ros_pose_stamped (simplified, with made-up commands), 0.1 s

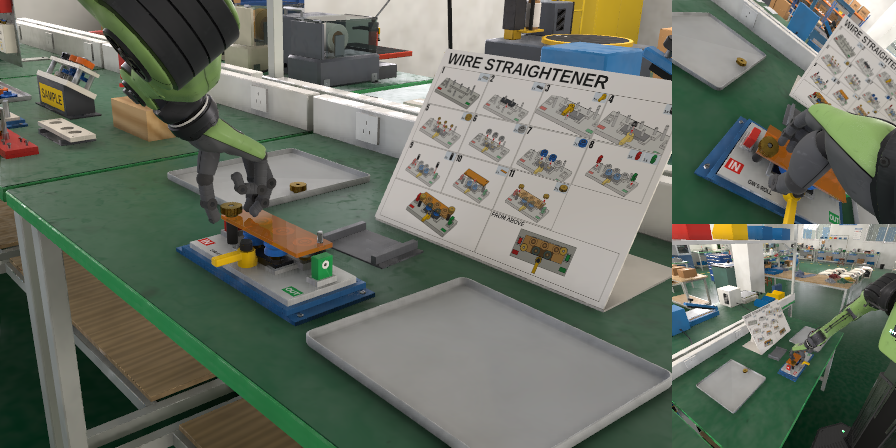R 288 -391 83, -1 1 -100, 67 -74 -1, 43, tips 15 18 125, 24 77 125, 6 75 125, -10 40 66. Base. Camera -655 -609 423, 93 8 -35, 8 -100 1
pose: {position: {x: 0.2878, y: -0.3910, z: 0.0831}, orientation: {x: -0.933, y: -0.360, z: 0.000, w: 0.007}}
gripper: {position: 0.0428}
thumb: {thumb_x: 0.0147, thumb_y: 0.0179, thumb_z: 0.1246}
index: {index_x: 0.0239, index_y: 0.0766, index_z: 0.1252}
middle: {middle_x: 0.0060, middle_y: 0.0748, middle_z: 0.1249}
ring: {ring_x: -0.0099, ring_y: 0.0402, ring_z: 0.0660}
base: {forward: 0.0000, left: 0.0000, turn_left: 0.000}

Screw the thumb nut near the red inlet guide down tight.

pose: {position: {x: 0.3067, y: -0.3879, z: 0.0840}, orientation: {x: -0.923, y: -0.385, z: -0.001, w: -0.002}}
gripper: {position: 0.0415}
thumb: {thumb_x: 0.0149, thumb_y: 0.0170, thumb_z: 0.1246}
index: {index_x: 0.0239, index_y: 0.0746, index_z: 0.1252}
middle: {middle_x: 0.0063, middle_y: 0.0745, middle_z: 0.1253}
ring: {ring_x: -0.0099, ring_y: 0.0405, ring_z: 0.0658}
